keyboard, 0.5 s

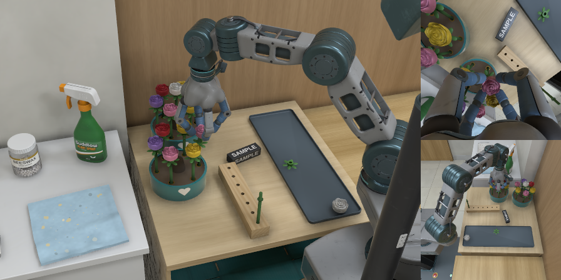R -3 879 1125, 1 100 0, 26 -1 -97, 34, tips 0 -26 156, 27 0 156, 0 27 157, -27 0 156. Base. Camera 1059, 1 63 78, 100 -2 0

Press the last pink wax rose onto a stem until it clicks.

> a7 f1 w1 x15
